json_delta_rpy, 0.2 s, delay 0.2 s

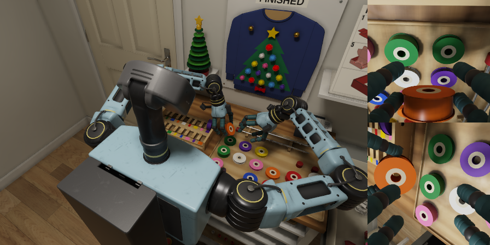R 485 -132 143, -7 61 -79, 18 -77 -61, 56, tips 19 -36 131, 19 36 131, -19 36 131, -19 -36 131. L 488 -28 119, 1 -30 -96, 100 3 0, 47, tips 19 32 131, 19 -32 131, -19 -35 131, -19 35 131. Base. Camera -216 -259 802, 63 40 -66, 51 -86 -4

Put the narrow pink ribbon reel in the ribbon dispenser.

{"right": {"position": {"x": -8.5, "y": -13.5, "z": -12.1}, "rotation": {"roll": -6.1, "pitch": -2.7, "yaw": 7.8}}, "left": {"position": {"x": -6.3, "y": 34.5, "z": 1.5}, "rotation": {"roll": 7.2, "pitch": 0.1, "yaw": -0.1}, "grip": 0.43, "middle": {"middle_x": 0.0, "middle_y": 1.1, "middle_z": -0.1}, "ring": {"ring_x": 0.0, "ring_y": -0.9, "ring_z": 0.0}}}
